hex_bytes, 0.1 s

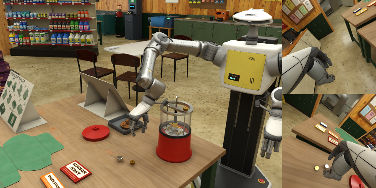R -12 612 1028, 0 100 1, -85 0 -53, 22, tips 14 24 134, 16 78 135, 7 47 80, -11 43 71. L 513 589 833, 0 100 0, 50 0 87, 30, tips 15 -27 134, 25 -73 135, 7 -74 135, -11 -44 71. Base. Camera 794, 0 37 93, 100 0 0

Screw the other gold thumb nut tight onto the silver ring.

7E18448E88027FE725CB0800800800800800800800800800800800800800800800800800800B4E800800800800800800800800800800800800800800800
